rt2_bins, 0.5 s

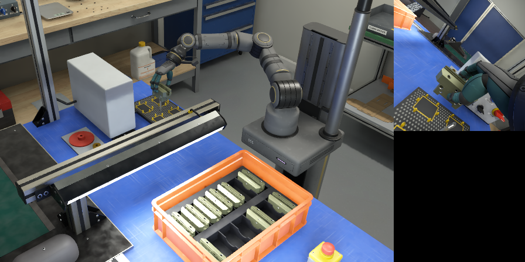R 383 -357 156, 31 13 -94, 95 1 31, 37, tips 14 15 105, 18 65 105, 4 64 105. Base. Camera 1278 831 1051, -54 -59 -59, -75 66 3

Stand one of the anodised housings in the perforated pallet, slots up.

0 130 63 82 128 128 128 186 128 128 128 128 128 128 128 128 128 128 128 128
